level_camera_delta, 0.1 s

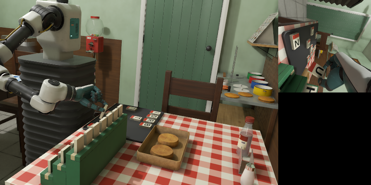R -123 362 959, 90 44 -8, 16 -14 98, 19, tips 15 22 124, 15 67 125, 7 45 62, -10 42 56, -22 41 51. Base. Camera 498, 2 29 96, 100 -7 0

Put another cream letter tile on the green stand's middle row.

R489486469493506482485t501519496i503483495m500500500r500500500l500500500 B500500500
